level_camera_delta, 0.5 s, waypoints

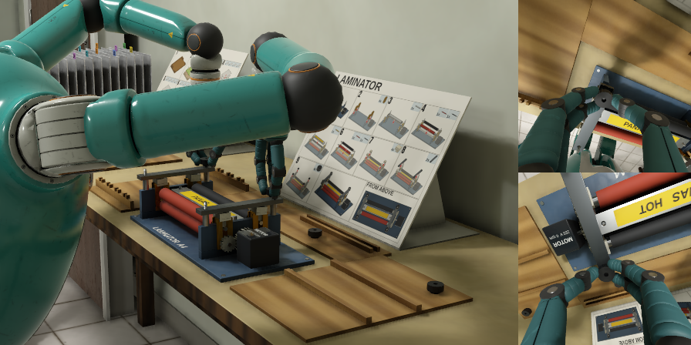R 23 391 1462, 0 100 0, -24 0 97, 13, tips 0 -16 145, 12 12 146, -12 17 146. L -107 393 1697, 0 100 0, 76 0 -65, 14, tips 0 17 145, 12 -16 146, -12 -13 146. Base. Camera 1308, 0 24 97, 100 0 0

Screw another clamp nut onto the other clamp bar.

R499500503500626500487t500515494i500494498m500484494 L498501501500618500486t500485494i500513495m500509497 B500500500
